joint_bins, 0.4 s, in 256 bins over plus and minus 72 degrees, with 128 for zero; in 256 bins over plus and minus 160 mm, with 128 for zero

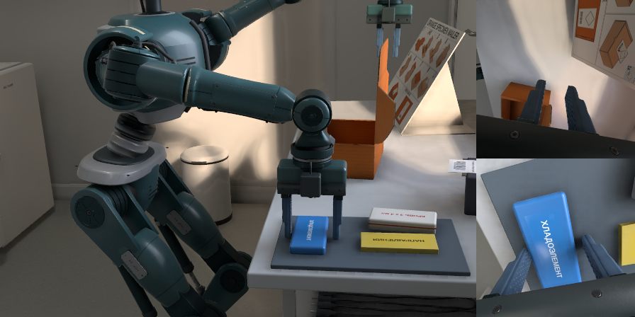R joints 108 61 -122 76 -77 78 -86, 500 -456 854, -1 0 -100, 99 13 -2, 69. L joints 122 32 -118 61 -56 93 -66, 563 249 1049, -2 -11 -99, 100 -1 -2, 28. Torso joints 312. Base. Camera 693 -1413 1296, -30 90 -30, 95 30 -5

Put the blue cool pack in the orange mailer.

128 128 128 127 128 128 128 147 128 128 128 128 128 128 128 65 128 128 128 128
